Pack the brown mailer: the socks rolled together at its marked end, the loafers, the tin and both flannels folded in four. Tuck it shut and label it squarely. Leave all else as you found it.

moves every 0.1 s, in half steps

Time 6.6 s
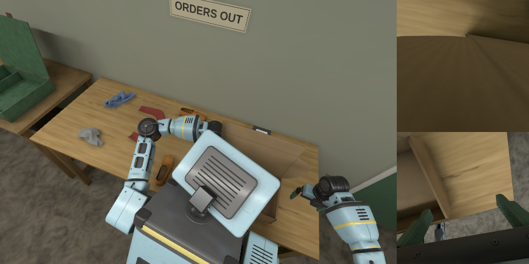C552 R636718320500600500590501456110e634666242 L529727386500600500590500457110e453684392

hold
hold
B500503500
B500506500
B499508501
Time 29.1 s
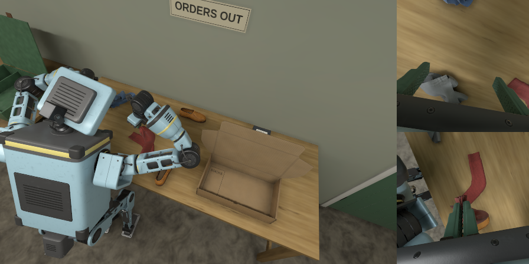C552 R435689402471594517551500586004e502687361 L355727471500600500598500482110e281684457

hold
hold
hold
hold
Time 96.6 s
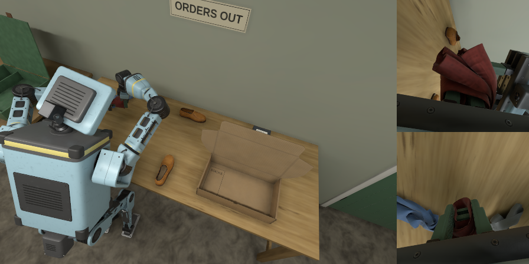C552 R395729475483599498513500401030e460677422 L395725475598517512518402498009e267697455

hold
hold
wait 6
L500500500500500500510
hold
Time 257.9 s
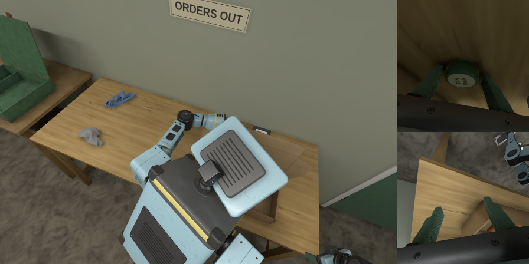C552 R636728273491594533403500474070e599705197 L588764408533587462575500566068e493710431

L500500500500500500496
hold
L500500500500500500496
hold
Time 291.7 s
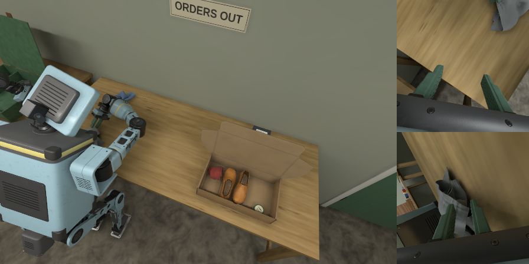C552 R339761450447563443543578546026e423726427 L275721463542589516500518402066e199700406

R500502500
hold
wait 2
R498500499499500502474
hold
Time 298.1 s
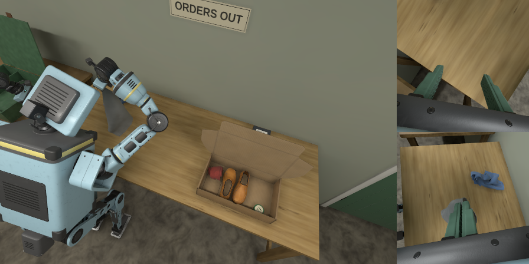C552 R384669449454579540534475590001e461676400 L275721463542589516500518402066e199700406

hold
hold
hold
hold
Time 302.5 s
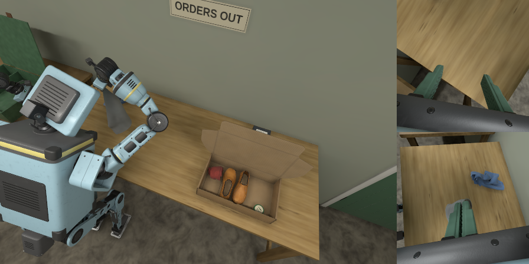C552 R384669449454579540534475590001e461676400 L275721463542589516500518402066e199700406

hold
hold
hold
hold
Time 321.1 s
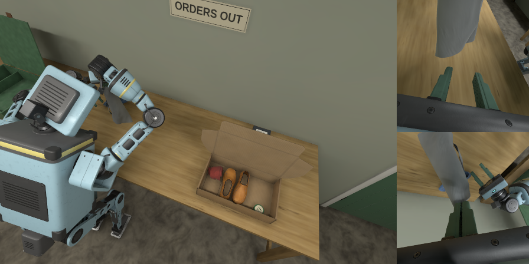C552 R386671454469584545408486463001e456675405 L356724470566558452442500419036e254715462

hold
hold
hold
hold
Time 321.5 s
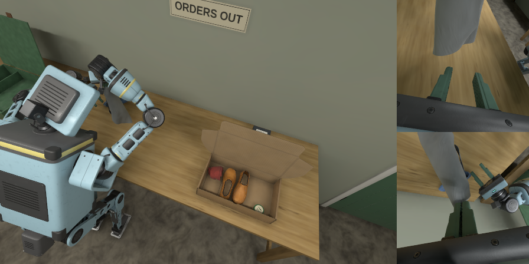C552 R386671454469584545408486463001e456675405 L356724470566558452442500419036e254715462

hold
hold
hold
hold
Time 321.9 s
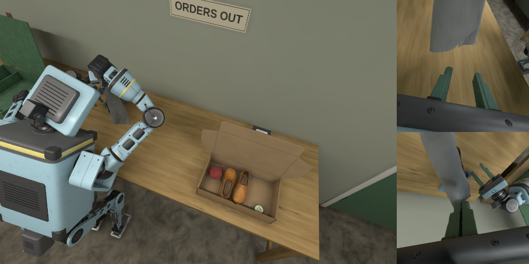C552 R386671454469584545408486463001e456675405 L356724470566558452442500419036e254715462

hold
hold
hold
hold
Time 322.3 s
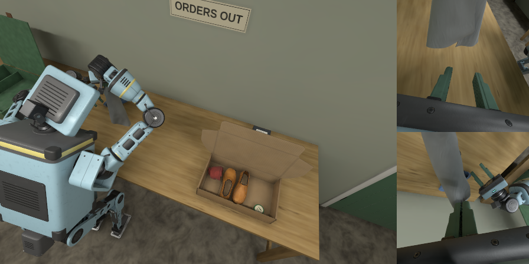C552 R386671454469584545408486463001e456675405 L356724470566558452442500419036e254715462

hold
hold
hold
hold
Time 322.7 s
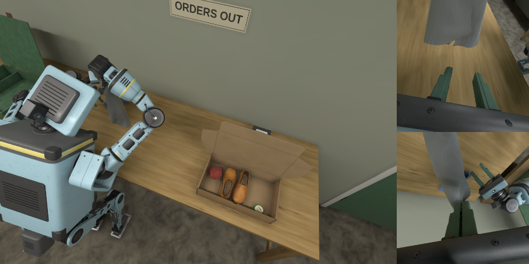C552 R386671454469584545408486463001e456675405 L356724470566558452442500419036e254715462

hold
hold
hold
hold
hold
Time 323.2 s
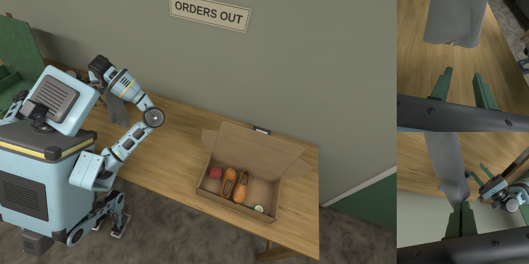C552 R386671454469584545408486463001e456675405 L356724470566558452442500419036e254715462

hold
hold
hold
hold
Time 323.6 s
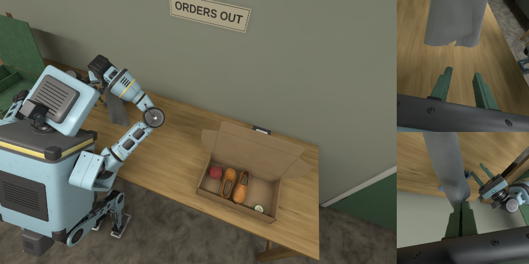C552 R386671454469584545408486463001e456675405 L356724470566558452442500419036e254715462

hold
hold
hold
hold
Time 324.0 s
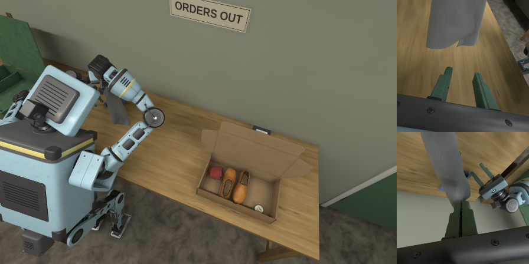C552 R386671454469584545408486463001e456675405 L356724470566558452442500419036e254715462

hold
hold
hold
hold
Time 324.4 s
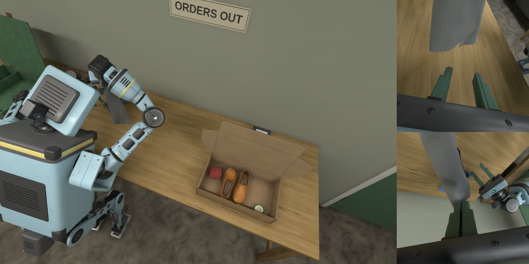C552 R386671454469584545408486463001e456675405 L356724470566558452442500419036e254715462

hold
hold
hold
hold
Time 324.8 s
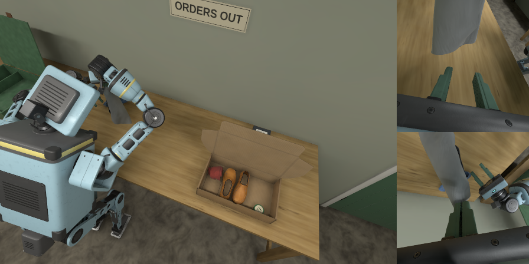C552 R386671454469584545408486463001e456675405 L356724470566558452442500419036e254715462

hold
hold
hold
hold
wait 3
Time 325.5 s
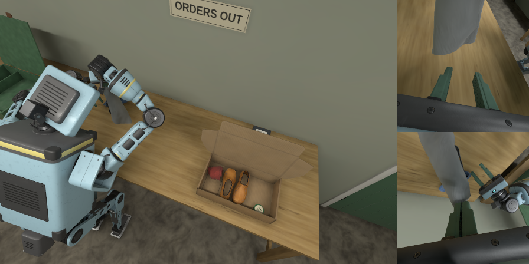C552 R386671454469584545408486463001e456675405 L356724470566558452442500419036e254715462

hold
hold
hold
hold
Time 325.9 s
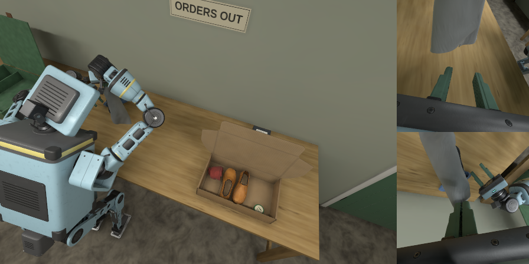C552 R386671454469584545408486463001e456675405 L356724470566558452442500419036e254715462

hold
hold
hold
hold
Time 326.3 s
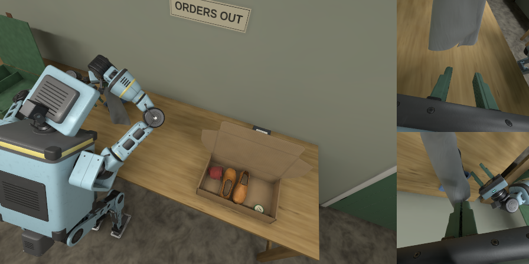C552 R386671454469584545408486463001e456675405 L356724470566558452442500419036e254715462

hold
hold
hold
hold
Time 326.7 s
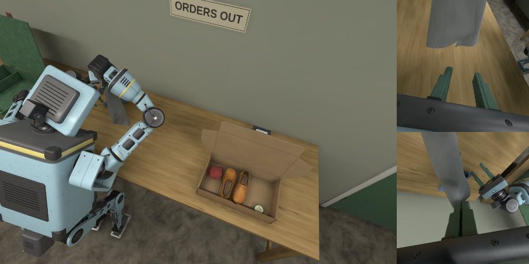C552 R386671454469584545408486463001e456675405 L356724470566558452442500419036e254715462

hold
hold
hold
hold
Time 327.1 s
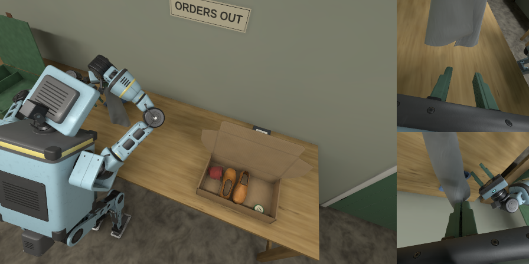C552 R386671454469584545408486463001e456675405 L356724470566558452442500419036e254715462

hold
hold
hold
hold
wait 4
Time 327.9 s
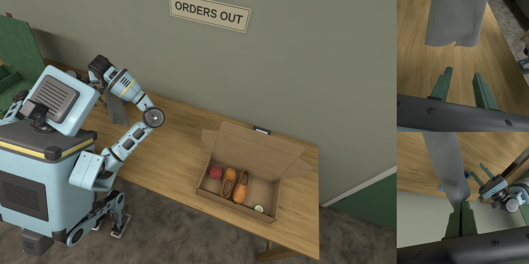C552 R386671454469584545408486463001e456675405 L356724470566558452442500419036e254715462

hold
hold
hold
hold
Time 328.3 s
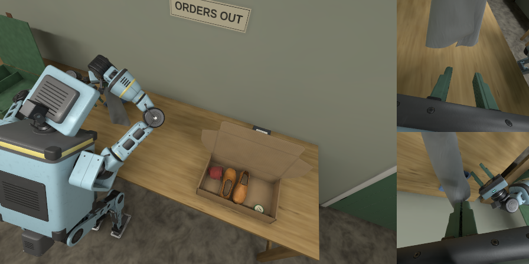C552 R386671454469584545408486463001e456675405 L356724470566558452442500419036e254715462

hold
hold
hold
hold
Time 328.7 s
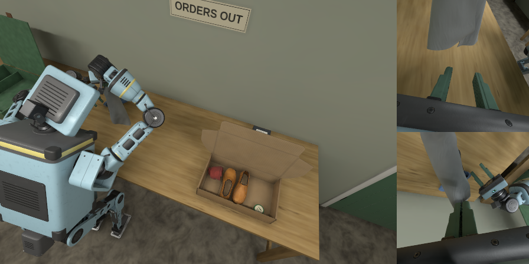C552 R386671454469584545408486463001e456675405 L356724470566558452442500419036e254715462

hold
hold
hold
hold
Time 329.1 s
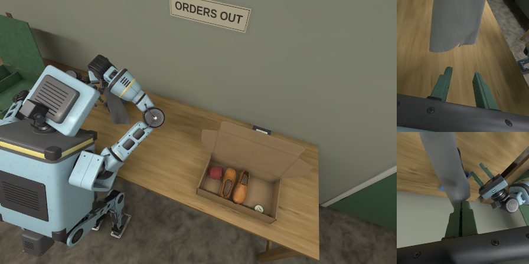C552 R386671454469584545408486463001e456675405 L356724470566558452442500419036e254715462

hold
hold
hold
hold
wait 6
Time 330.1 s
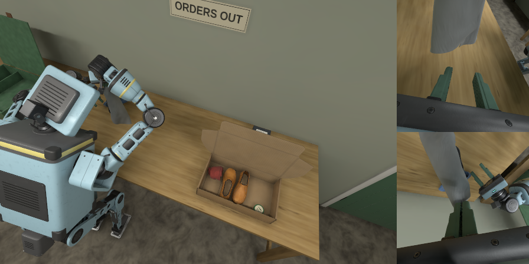C552 R386671454469584545408486463001e456675405 L356724470566558452442500419036e254715462

hold
hold
hold
hold
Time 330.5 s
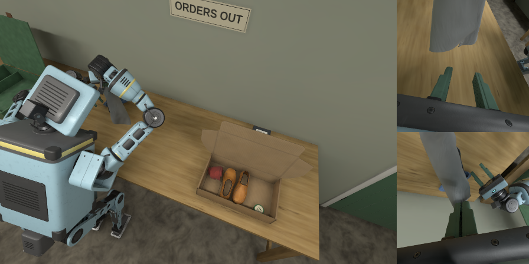C552 R386671454469584545408486463001e456675405 L356724470566558452442500419036e254715462

hold
hold
hold
hold
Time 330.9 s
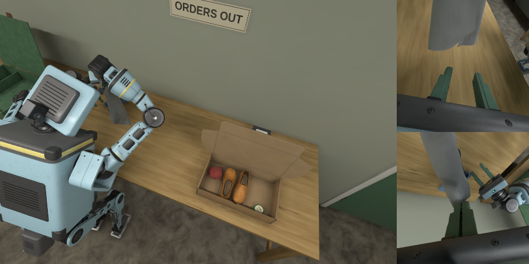C552 R386671454469584545408486463001e456675405 L356724470566558452442500419036e254715462

hold
hold
hold
hold
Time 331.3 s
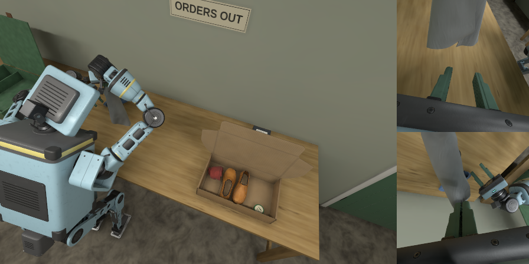C552 R386671454469584545408486463001e456675405 L356724470566558452442500419036e254715462

hold
hold
hold
hold
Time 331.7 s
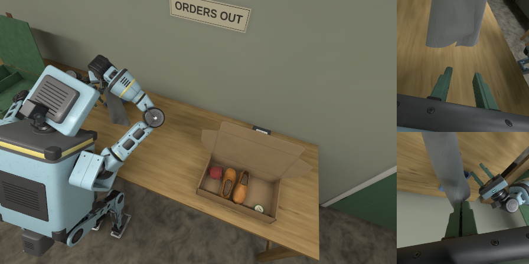C552 R386671454469584545408486463001e456675405 L356724470566558452442500419036e254715462

hold
hold
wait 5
R500504500 L502504501497500498500
R500508500 L501510503496502495500
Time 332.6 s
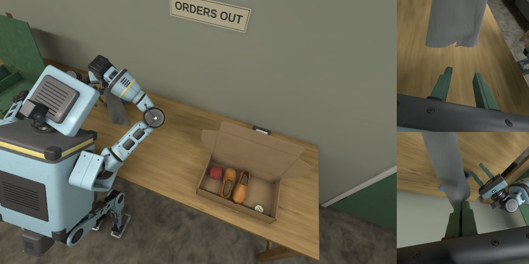C552 R386671454469584545408486463001e456675405 L356724471567556451441499419036e254715462

R500512500 L502514504496504492500
R500516500 L505516503494504491500
R500518500 L505518503491504492500
R500516500 L503520502491504492500
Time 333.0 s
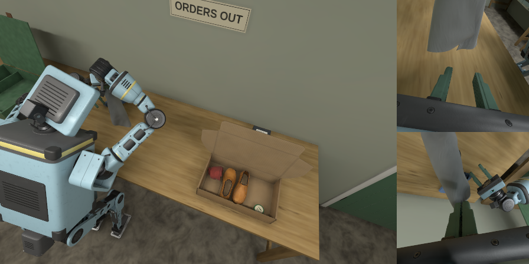C552 R386675454469584545408486463001e457677405 L357728471569549446439499421036e256720461

R500516500 L503518502494506491500
R500516500 L502518504494506491500
R500516500 L504518505492504490500
R500516500 L505518503491504492500
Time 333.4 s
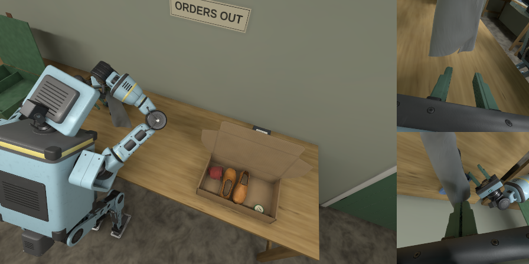C552 R386678454469584545408486463001e459679405 L357732472570541441436500423036e258725460

R500516500 L503518502493504493500
R500516500 L503518502494504491500
R500516500 L503516502494504491500
R500514500 L502514504495504494500
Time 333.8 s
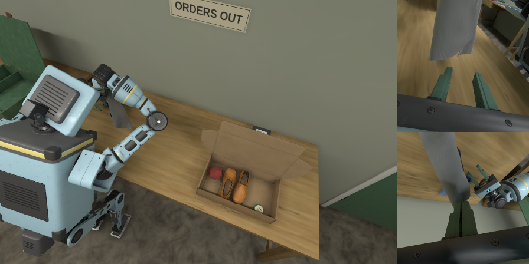C552 R386682454469584545408486463001e460682404 L358736473570534437433500426036e260730460

R500510500 L502510504496502495500
R500506500 L502508501496502495500
R500504500
hold
